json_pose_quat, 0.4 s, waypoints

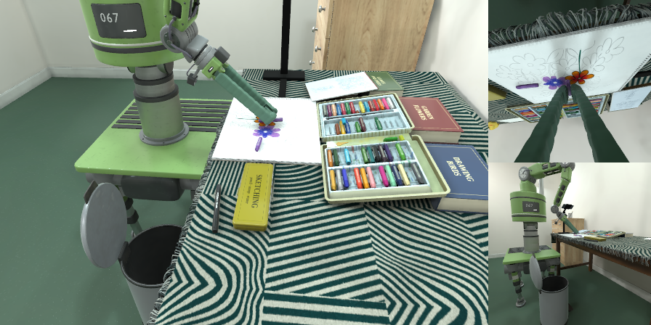R 285 431 747, 3 73 -68, -100 4 0, 7. Camera 1132 487 1189, -80 -12 -59, -13 99 -3
{"arm": {"position": [0.285, 0.431, 0.747], "rotation": [0.288, -0.636, 0.662, 0.275], "gripper": 0.007}}

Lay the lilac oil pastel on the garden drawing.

{"arm": {"position": [0.284, 0.432, 0.735], "rotation": [0.264, -0.645, 0.671, 0.254], "gripper": 0.000}}
